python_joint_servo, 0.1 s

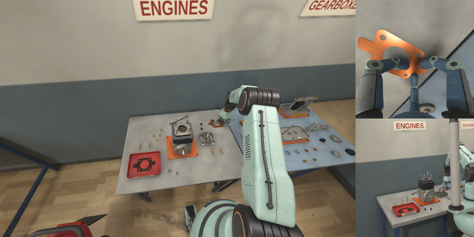R joints 21 60 67 2 47 69, 574 -228 -1, 0 -1 -100, -2 -100 1, 25, tips 0 -20 132, 19 9 132, -18 9 132. Torso joints 296. Base. Head -8 50. Camera 47 199 744, 64 -9 -77, -14 -99 0
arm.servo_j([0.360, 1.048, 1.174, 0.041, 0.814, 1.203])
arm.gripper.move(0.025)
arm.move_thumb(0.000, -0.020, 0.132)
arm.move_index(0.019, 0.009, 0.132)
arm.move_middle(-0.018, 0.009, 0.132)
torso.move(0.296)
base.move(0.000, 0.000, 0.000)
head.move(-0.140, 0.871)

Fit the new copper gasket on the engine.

arm.servo_j([0.361, 1.043, 1.178, 0.042, 0.817, 1.202])
arm.gripper.move(0.010)
arm.move_thumb(0.000, -0.004, 0.120)
arm.move_index(-0.007, -0.004, 0.112)
arm.move_middle(0.007, -0.004, 0.112)
